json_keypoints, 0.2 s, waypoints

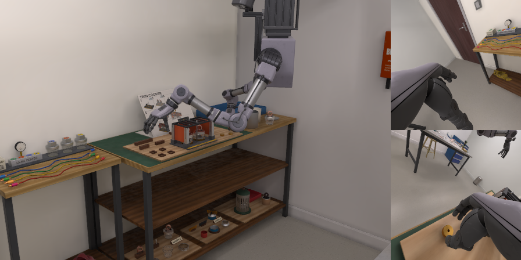R 278 -577 70, 0 0 -100, 10 100 0, 47, tips 15 16 124, 23 78 125, 5 78 126, -11 40 66, -27 37 60. L 577 428 327, 12 -3 -99, -83 -55 -9, 96, tips 15 12 123, 26 -105 124, 5 -106 125, -16 -106 122, -40 -102 103. Base. Camera 78 2349 897, 15 -95 -28, -99 -16 0
{"right": {"points": [278.1, -577.9, 190.4, 274.8, -610.6, 70.2, 281.3, -544.1, 70.5], "thumb": [14.9, 16.2, 124.3], "index": [23.3, 78.1, 125.1], "middle": [5.0, 78.0, 125.5], "ring": [-11.3, 40.0, 65.8], "little": [-26.9, 37.0, 59.7]}, "left": {"points": [562.3, 431.4, 445.7, 528.6, 396.4, 321.7, 624.9, 460.3, 331.6], "thumb": [15.0, 12.0, 123.1], "index": [25.9, -105.4, 124.4], "middle": [5.0, -106.2, 125.3], "ring": [-16.1, -106.3, 121.7], "little": [-39.7, -102.0, 103.2]}, "base": [0.0, 0.0, 0.000]}

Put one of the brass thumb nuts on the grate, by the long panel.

{"right": {"points": [279.9, -578.5, 191.3, 276.6, -611.3, 71.2, 283.1, -544.8, 71.4], "thumb": [15.0, 15.3, 124.4], "index": [23.2, 78.1, 125.1], "middle": [5.0, 77.4, 125.0], "ring": [-11.3, 40.0, 65.7], "little": [-27.1, 36.9, 59.7]}, "left": {"points": [563.6, 431.0, 446.3, 529.9, 395.9, 322.3, 626.2, 459.8, 332.2]}, "base": [1.8, -0.4, 0.000]}
